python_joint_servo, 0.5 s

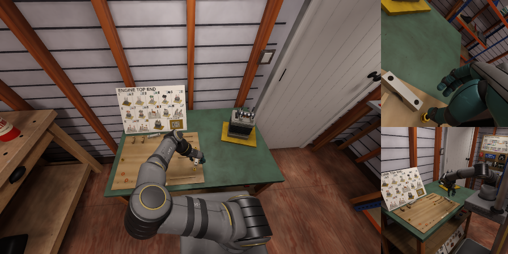R joints -92 65 -71 114 34 69 107, 352 102 79, 1 0 -100, -26 -97 0, 29, tips 13 18 104, 20 60 105, 5 60 105. Torso joints 576. Base. Camera 17 155 745, 65 -4 -76, -6 -100 0
arm.servo_j([-1.607, 1.140, -1.234, 1.994, 0.585, 1.210, 1.875])
arm.gripper.move(0.029)
arm.move_thumb(0.013, 0.018, 0.104)
arm.move_index(0.020, 0.060, 0.105)
arm.move_middle(0.005, 0.060, 0.105)
torso.move(0.576)
base.move(0.000, 0.000, 0.000)

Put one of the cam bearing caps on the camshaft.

arm.servo_j([-1.590, 1.152, -1.211, 1.981, 0.597, 1.207, 1.884])
arm.move_thumb(0.013, 0.018, 0.105)
